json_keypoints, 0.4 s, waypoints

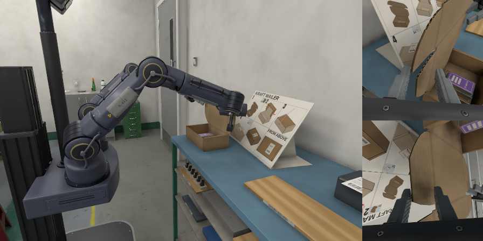R 707 -138 184, 52 75 -40, -82 57 0, 35. L 702 148 191, 44 -80 -41, -88 -48 0, 38. Base. Camera 159 -932 406, 33 91 -26, 94 -34 0
{"right": {"points": [644.4, -228.8, 232.3, 729.4, -154.1, 184.0, 684.2, -122.8, 183.9]}, "left": {"points": [650.0, 244.5, 239.8, 676.7, 134.3, 190.9, 727.9, 162.1, 190.8]}, "base": [0.0, 0.0, 0.000]}

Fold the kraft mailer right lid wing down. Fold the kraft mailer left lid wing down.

{"right": {"points": [613.3, -208.5, 233.4, 712.4, -155.2, 184.9, 680.3, -118.1, 185.0]}, "left": {"points": [634.1, 219.1, 233.6, 682.6, 117.2, 185.2, 723.4, 149.9, 185.3]}, "base": [0.0, 0.2, 0.000]}
